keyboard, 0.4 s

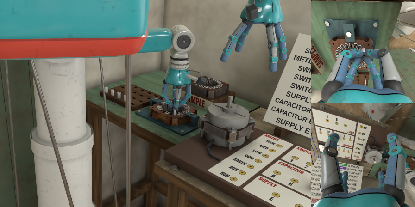R 231 212 781, 0 100 0, -28 0 96, 126, tips 0 -73 123, 72 0 123, 0 72 123, -72 0 123. L 90 459 1064, 0 100 3, 5 3 -100, 16, tips 0 15 122, 10 0 121, 0 -14 123, -12 0 122. Base. Camera 534, 2 40 92, 100 -6 0

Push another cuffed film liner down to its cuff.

L> r4 k2 q21 l1 x12 thumb 0 -8 1 index -5 0 2 middle 0 9 1 ring 6 0 1
